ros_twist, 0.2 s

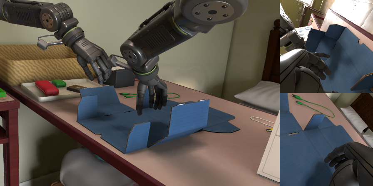R 515 -21 863, 0 0 -100, 92 38 0, 61, tips 12 2 105, 17 76 106, 3 76 105, -10 77 102, -24 78 91. L 420 101 924, 44 3 -90, -16 99 -5, 31, tips 12 -18 105, 18 -61 105, 3 -61 105, -10 -62 102, -23 -64 92. Base. Camera -1 -614 1124, 61 74 -27, 79 -61 10

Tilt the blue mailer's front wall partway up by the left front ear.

right_twist: {linear: {x: 0.001, y: -0.001, z: -0.110}, angular: {x: 0.00, y: 0.00, z: 0.00}}
right_gripper: {position: 0.062}
right_thumb: {thumb_x: 0.000, thumb_y: 0.000, thumb_z: 0.000}
right_index: {index_x: 0.000, index_y: 0.000, index_z: 0.000}
right_middle: {middle_x: 0.000, middle_y: 0.000, middle_z: 0.000}
right_ring: {ring_x: 0.000, ring_y: 0.000, ring_z: 0.000}
right_little: {little_x: 0.000, little_y: 0.000, little_z: 0.000}
left_twist: {linear: {x: -0.038, y: 0.016, z: -0.070}, angular: {x: 0.13, y: -0.72, z: -0.47}}
left_gripper: {position: 0.031}
left_thumb: {thumb_x: 0.000, thumb_y: 0.000, thumb_z: 0.000}
left_index: {index_x: 0.000, index_y: 0.000, index_z: 0.000}
left_middle: {middle_x: 0.000, middle_y: 0.000, middle_z: 0.000}
left_ring: {ring_x: 0.000, ring_y: 0.000, ring_z: 0.000}
left_little: {little_x: 0.000, little_y: 0.000, little_z: 0.000}
cmd_vel: {linear: {x: 0.000, y: 0.000}, angular: {z: 0.00}}
